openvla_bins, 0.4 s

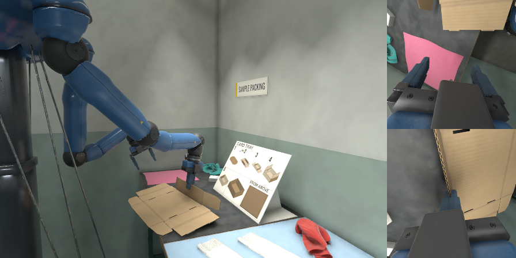R -19 276 1114, -16 99 -1, -83 -13 -54, 2. L -270 194 1323, 39 89 23, -85 45 -28, 94. Base. Camera 462, -1 -100 -10

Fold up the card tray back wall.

141 130 115 128 168 132 0 128 128 128 128 128 128 255 128 128 128
